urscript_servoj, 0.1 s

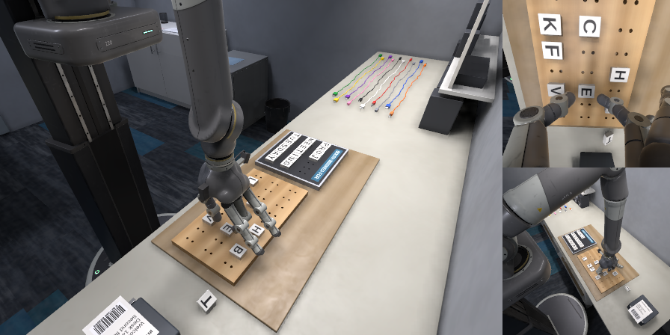R joints 12 61 -1 114 6 6 -12, 481 -98 849, 0 0 -100, 99 -17 0, 38, tips 0 -32 176, 30 124 157, 0 30 178, -30 119 162. Torso joints 978. Camera 755 -492 1373, -36 71 -60, 90 44 -2
servoj([0.2166, 1.0723, -0.0118, 1.9835, 0.0981, 0.0971, -0.2014])
rq_move(191)
set_thumb([0.000, -0.032, 0.176])
set_index([0.030, 0.124, 0.157])
set_middle([0.000, 0.030, 0.178])
set_ring([-0.030, 0.119, 0.162])
set_torso([0.978])

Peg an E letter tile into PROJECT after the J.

servoj([0.2130, 1.0807, -0.0125, 1.9766, 0.1002, 0.0956, -0.1987])
rq_move(192)
set_thumb([0.000, -0.031, 0.176])
set_middle([0.000, 0.029, 0.178])
set_ring([-0.030, 0.124, 0.157])
